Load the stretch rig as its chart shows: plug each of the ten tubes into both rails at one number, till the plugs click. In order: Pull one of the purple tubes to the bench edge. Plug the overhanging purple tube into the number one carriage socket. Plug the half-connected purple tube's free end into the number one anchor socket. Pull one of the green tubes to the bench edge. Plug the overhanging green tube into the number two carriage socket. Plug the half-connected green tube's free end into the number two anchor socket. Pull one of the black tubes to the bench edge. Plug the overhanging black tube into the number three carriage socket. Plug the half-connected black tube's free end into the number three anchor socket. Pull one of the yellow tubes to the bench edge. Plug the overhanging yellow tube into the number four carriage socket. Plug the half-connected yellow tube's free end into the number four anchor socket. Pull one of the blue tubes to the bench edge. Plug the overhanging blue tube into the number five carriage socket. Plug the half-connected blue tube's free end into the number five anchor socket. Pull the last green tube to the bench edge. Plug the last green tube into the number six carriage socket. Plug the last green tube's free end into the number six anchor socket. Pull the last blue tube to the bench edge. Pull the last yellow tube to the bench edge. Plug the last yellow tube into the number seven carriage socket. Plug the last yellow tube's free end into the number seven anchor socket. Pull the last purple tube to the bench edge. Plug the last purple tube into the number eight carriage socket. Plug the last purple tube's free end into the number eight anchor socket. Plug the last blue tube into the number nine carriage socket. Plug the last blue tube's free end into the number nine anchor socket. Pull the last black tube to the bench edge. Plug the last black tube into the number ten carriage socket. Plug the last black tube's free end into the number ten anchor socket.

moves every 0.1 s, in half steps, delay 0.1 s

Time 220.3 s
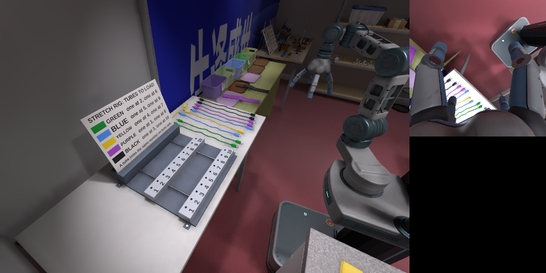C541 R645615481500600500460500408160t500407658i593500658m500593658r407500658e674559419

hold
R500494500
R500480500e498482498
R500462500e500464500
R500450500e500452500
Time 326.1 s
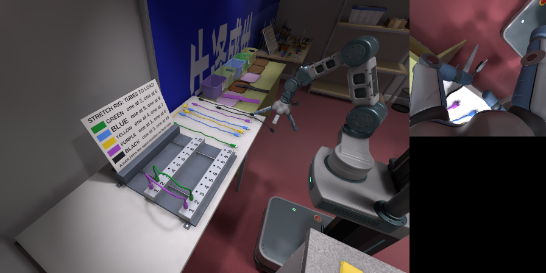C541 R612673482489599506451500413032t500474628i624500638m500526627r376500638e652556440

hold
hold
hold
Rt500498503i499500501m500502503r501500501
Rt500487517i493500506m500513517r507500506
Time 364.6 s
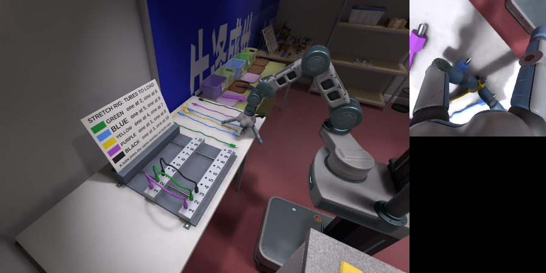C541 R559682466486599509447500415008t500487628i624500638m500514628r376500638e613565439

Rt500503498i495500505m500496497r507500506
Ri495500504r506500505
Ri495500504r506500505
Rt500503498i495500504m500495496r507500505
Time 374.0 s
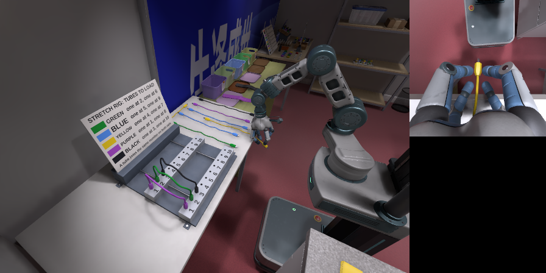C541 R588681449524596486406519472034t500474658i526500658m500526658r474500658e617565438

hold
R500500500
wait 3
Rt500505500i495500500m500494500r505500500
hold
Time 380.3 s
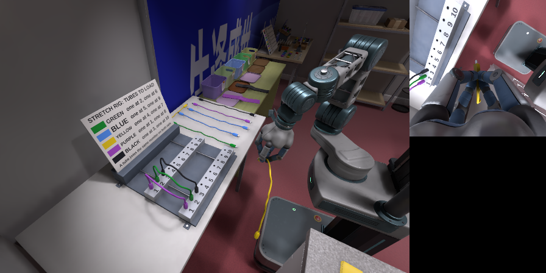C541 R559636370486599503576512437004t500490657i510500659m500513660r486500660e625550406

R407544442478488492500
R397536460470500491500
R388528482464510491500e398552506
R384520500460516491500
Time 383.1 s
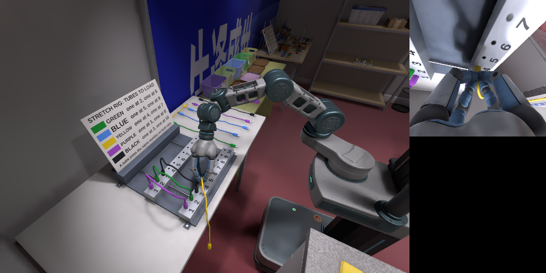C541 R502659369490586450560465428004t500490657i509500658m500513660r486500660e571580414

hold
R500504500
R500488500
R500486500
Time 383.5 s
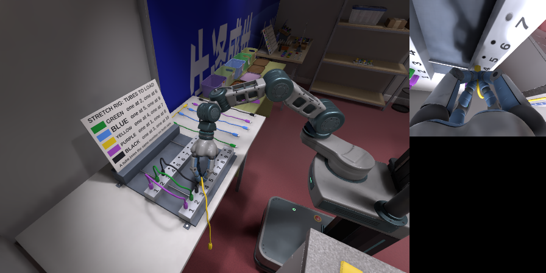C541 R502658369491586451560465428004t500490657i509500658m500513660r486500660e571579414

hold
Rt500506497i488500494m500484492r514500493
Rt500507497i487500493m500483491r516500492
Rt500508496i486500492m500482490r517500491
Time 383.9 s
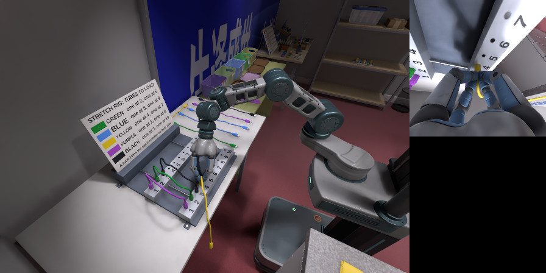C541 R502657369492587451560465428004t500490657i509500658m500513660r487500660e571579413

R500496500t500507497i487500493m500483491r516500492
Rt500499498i497500496m500493494r506500494
Rt500489500i510500499m500507497r493500497
Rt500486500i517500499m500513497r488500498
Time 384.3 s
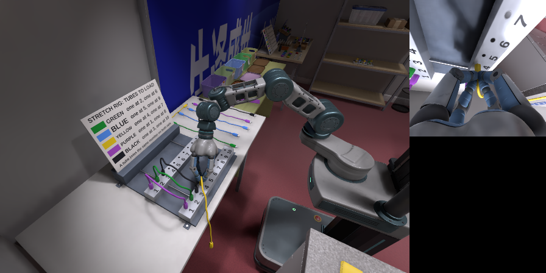C541 R502657369492587451560465428006t500488657i510500658m500514660r486500659e571579413

Rt500487501m500513498r487500499
Rr491500500
Rm500504500r497500500
Rm500501500
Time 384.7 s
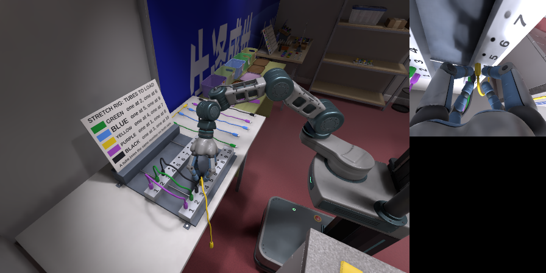C541 R502657369491587451560465428034t500474658i526500657m500527657r473500657e571579413

Rm500499500
hold
R502496506
R508482522
R517472536
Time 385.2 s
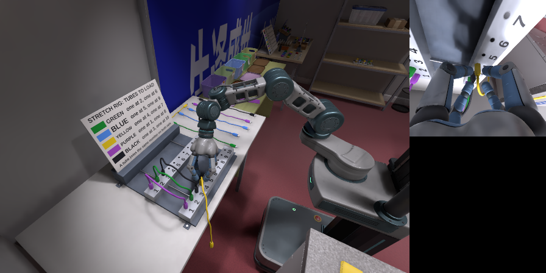C541 R503655371491587451560465428033t500474658i526500657m500526657r474500657e572578414

R523470538500502500500
R534478525500508500500
R558492499500518500500
R582508475498528500500
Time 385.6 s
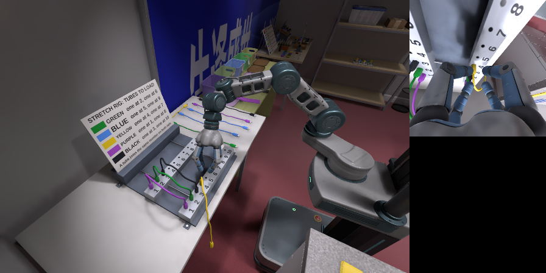C541 R510651376488587451555465424033t500474658i526500657m500526657r474500657e582572418

R601520454498538500500
R605530446498542500500e614452472
R597538442498544502500e599464464
R579546439496546502500
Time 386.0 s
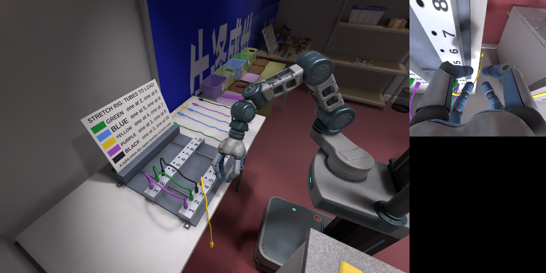C541 R528656367476586454534464413033t500474658i526500657m500526657r474500657e599564414

R555556435496546504500
R533564435496544504500
R517568438494544506500
R505562444494540506500
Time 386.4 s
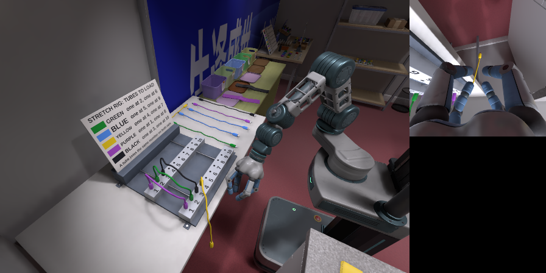C541 R538670353457583463502460408033t500474658i526500657m500526657r474500657e608562400

R501546458496528504500
R500528474498516504500
R500512488498508502500
hold
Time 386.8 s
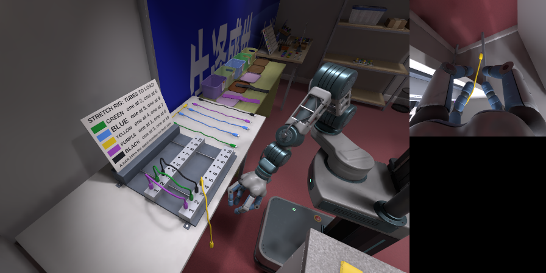C541 R538676346450581468490458410033t500474658i526500657m500526657r474500657e606566392

hold
R494508494500506500500
R490516484502512498500
R481530470502524498500e489532454
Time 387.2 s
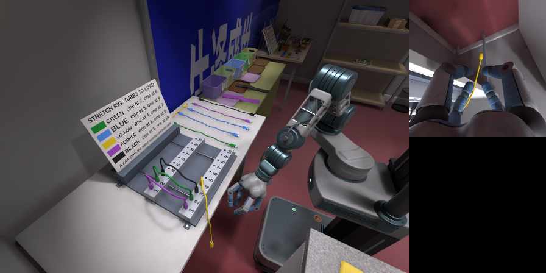C541 R537677346450581470487458410033t500474658i526500657m500526657r474500657e606567391

R473544462502534498500
R469550455502540498500
R465554451502542500500
R465554451502544502500
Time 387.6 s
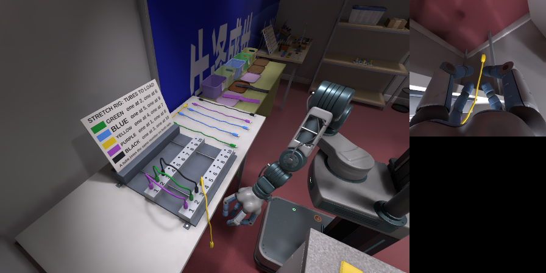C541 R531686338446582483465460416033t500474658i526500657m500526657r474500657e602575379

R465554453500544504500
R467552453500542508500
R469548457500538508500
R477538466500530508500
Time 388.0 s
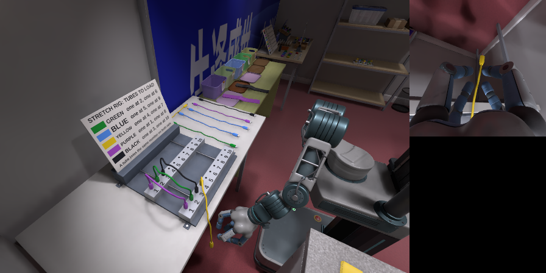C541 R523698328440580503440458432033t500474658i526500657m500526657r474500657e595594359

R486524478498520506500
R494512490
hold
hold
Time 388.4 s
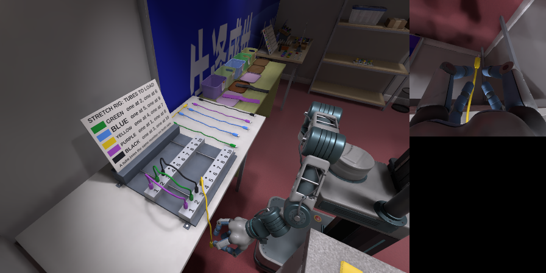C541 R521702325439579508436456437033t500474658i526500657m500526657r474500657e593599354

hold
hold
R492514504
R482528508
R476532508
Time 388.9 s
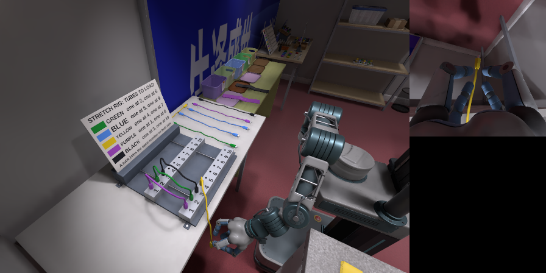C541 R520705326439579508436456437033t500474658i526500657m500526657r474500657e592601354

R478526504
R482526502500500500500e488528500
R482524500
R488514502
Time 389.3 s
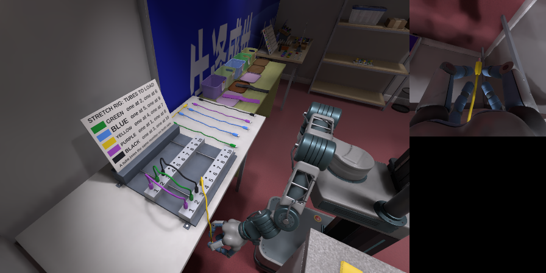C541 R516710326439579508436456437033t500474658i526500657m500526657r474500657e589605353

hold
hold
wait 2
Rt500505500i496500500m500496500r504500500
hold
